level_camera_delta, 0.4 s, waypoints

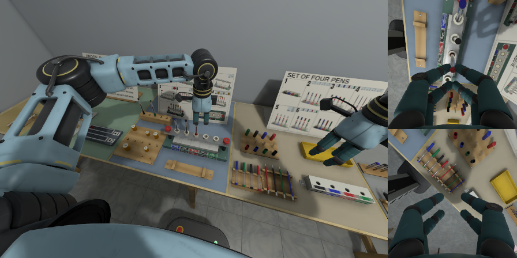R 356 309 176, 0 100 0, 82 0 57, 30, tips 19 -23 131, 19 23 131, -19 24 131, -19 -23 131. L 29 378 359, 2 100 2, 9 -2 100, 4, tips 19 11 131, 19 -10 131, -19 -6 130, -19 6 130. Base. Head 15 50. Camera 567, 0 77 64, 100 0 0

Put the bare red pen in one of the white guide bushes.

R500500500500500500501t500499501i500501500m500500500r500500500 L500515500500500500496t500493497i500512495m500510496r500490496 B500500500 E500500
